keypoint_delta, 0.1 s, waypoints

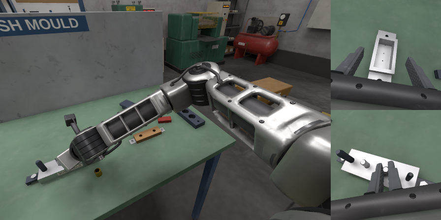R -296 392 300, -63 68 37, 51 0 86, 11. L -563 365 162, -28 64 71, 93 0 37, 84. Base. Camera 1317, 0 58 81, 100 0 0

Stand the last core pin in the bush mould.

R500501501495501489506500508 L500500499501499501501499502 B500500500
